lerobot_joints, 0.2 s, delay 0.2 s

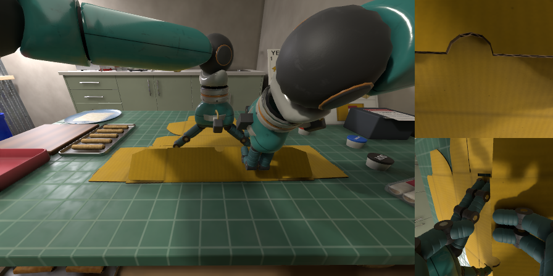R joints 87 50 -86 126 22 -86 -77, 504 -90 56, 72 2 -69, -69 -1 -73, 19, tips 0 -19 130, 12 17 130, -12 17 130. L joints 92 23 -71 67 73 -82 -27, 549 -18 -4, 5 -1 -100, 0 100 -1, 126, tips 0 102 125, 12 -103 128, -12 -103 128. Torso joints 431. Base. Head 0 26. Camera 192 0 218, 90 0 -43, 0 -100 0
{"right_j1.pos": 87.3, "right_j2.pos": 50.2, "right_j3.pos": -85.7, "right_j4.pos": 126.2, "right_j5.pos": 22.5, "right_j6.pos": -86.4, "right_j7.pos": -77.2, "right_grip.pos": 15, "right_thumb_x.pos": 0.0, "right_thumb_y.pos": -19.1, "right_thumb_z.pos": 129.5, "right_index_x.pos": 11.5, "right_index_y.pos": 17.4, "right_index_z.pos": 130.2, "right_middle_x.pos": -11.5, "right_middle_y.pos": 17.0, "right_middle_z.pos": 130.3, "left_j1.pos": 92.4, "left_j2.pos": 23.1, "left_j3.pos": -71.2, "left_j4.pos": 67.3, "left_j5.pos": 73.2, "left_j6.pos": -82.1, "left_j7.pos": -26.7, "left_grip.pos": 100, "left_thumb_x.pos": 0.0, "left_thumb_y.pos": 102.2, "left_thumb_z.pos": 125.3, "left_index_x.pos": 11.5, "left_index_y.pos": -102.5, "left_index_z.pos": 128.3, "left_middle_x.pos": -11.5, "left_middle_y.pos": -102.6, "left_middle_z.pos": 128.3, "t1.pos": 430.8, "forward.pos": 0.0, "left.pos": 0.0, "turn_left.pos": 0.0, "pan.pos": 0.0, "tilt.pos": 25.7}

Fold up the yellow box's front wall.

{"right_j1.pos": 89.4, "right_j2.pos": 52.1, "right_j3.pos": -81.8, "right_j4.pos": 129.7, "right_j5.pos": 36.3, "right_j6.pos": -87.5, "right_j7.pos": -79.3, "right_grip.pos": 24, "right_thumb_x.pos": 0.0, "right_thumb_y.pos": -22.6, "right_thumb_z.pos": 129.6, "right_index_x.pos": 11.5, "right_index_y.pos": 29.4, "right_index_z.pos": 134.2, "right_middle_x.pos": -11.5, "right_middle_y.pos": 30.0, "right_middle_z.pos": 134.3, "left_j1.pos": 91.4, "left_j2.pos": 22.9, "left_j3.pos": -72.1, "left_j4.pos": 67.2, "left_j5.pos": 72.8, "left_j6.pos": -81.2, "left_j7.pos": -27.2, "left_grip.pos": 100, "left_thumb_x.pos": 0.0, "left_thumb_y.pos": 95.2, "left_thumb_z.pos": 131.3, "left_index_x.pos": 11.5, "left_index_y.pos": -98.9, "left_index_z.pos": 131.0, "left_middle_x.pos": -11.5, "left_middle_y.pos": -102.9, "left_middle_z.pos": 127.7, "t1.pos": 429.4, "forward.pos": 0.0, "left.pos": -0.1, "turn_left.pos": 0.0, "pan.pos": 0.1, "tilt.pos": 25.7}
